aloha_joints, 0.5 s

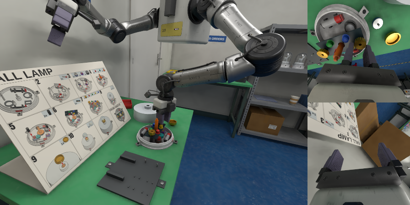R joints 67 -12 -49 55 49 -69 41, 661 186 402, 34 55 -76, -24 83 50, 94. L joints 20 60 -66 117 42 -70 158, 301 304 73, 0 0 -100, -99 -17 0, 28. Torso joints 561. Base. Camera 654 778 380, -50 -79 -36, -86 51 7
[0.346, 1.048, -1.157, 2.037, 0.741, -1.228, 2.752, 0.30, 1.170, -0.202, -0.852, 0.964, 0.847, -1.205, 0.723, 1.00, 0.561, 0.000, 0.000, 0.000]

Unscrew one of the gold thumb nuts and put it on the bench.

[0.351, 0.981, -1.167, 2.055, 0.704, -1.294, 2.804, 0.30, 1.169, -0.201, -0.852, 0.968, 0.846, -1.207, 0.726, 1.00, 0.560, 0.000, 0.000, 0.000]
